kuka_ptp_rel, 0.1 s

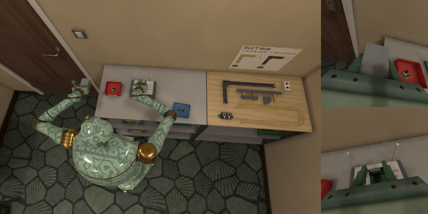R joints 79 23 -84 95 41 -85 -83, 647 -61 90, 83 5 -56, 11 -99 8, 43. L joints 26 69 -22 130 50 -79 -100, 527 367 133, 81 10 -58, 12 -99 0, 59. Torso joints 294. Base. Camera -16 -333 1457, 33 6 -94, 18 -98 0

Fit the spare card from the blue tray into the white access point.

R: PTP_REL {A1 -0.29, A2 0.36, A3 0.13, A4 0.12, A5 -0.49, A6 0.93, A7 0.29}
R: GRIP(33.0)
L: PTP_REL {A1 -0.05, A2 0.05, A3 0.03, A4 -0.01, A5 -0.01, A6 0.08, A7 -0.01}
L: GRIP(48.6)
